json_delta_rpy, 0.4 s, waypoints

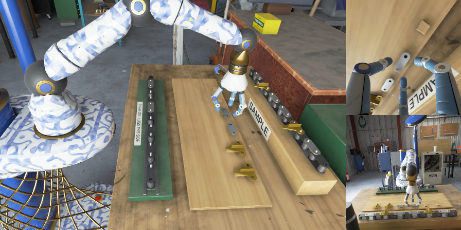R 648 62 43, 0 0 -100, 100 1 0, 56, tips 0 -36 147, 31 18 146, -31 18 146. Base. Camera 382 -628 533, 7 79 -60, 100 -5 5

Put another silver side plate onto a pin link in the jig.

{"arm": {"position": {"x": 1.0, "y": 0.8, "z": -16.4}, "rotation": {"roll": 0.0, "pitch": -0.1, "yaw": 0.5}, "grip": 0.24, "thumb": {"thumb_x": 0.0, "thumb_y": 13.1, "thumb_z": -0.5}, "index": {"index_x": -9.7, "index_y": -5.1, "index_z": 0.6}, "middle": {"middle_x": 9.7, "middle_y": -5.6, "middle_z": 0.6}}, "base": {"forward": 0.2, "left": -0.1, "turn_left": 0.0}}
